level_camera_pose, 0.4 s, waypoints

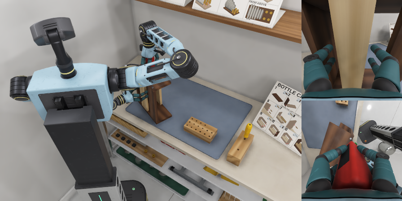R -68 841 1090, -3 100 -2, -49 -3 -87, 20, tips 20 -17 128, 19 19 130, -19 16 129, -19 -15 129. L -141 1102 1204, 85 0 53, 53 1 -85, 87, tips 19 51 131, 19 -51 131, -19 -51 131, -19 52 131. Base. Camera 1291, -6 71 71, 100 8 0
R483710523497600498451497413020t500500500i500500500m500500500r500500500 L465775551585500553553501415087t500500500i500500500m500500500r500500500 B500500500

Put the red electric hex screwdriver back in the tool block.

R483705522497600498451497413005t498531483i502454465m500456466r500542467 L465776551585500553553501415086
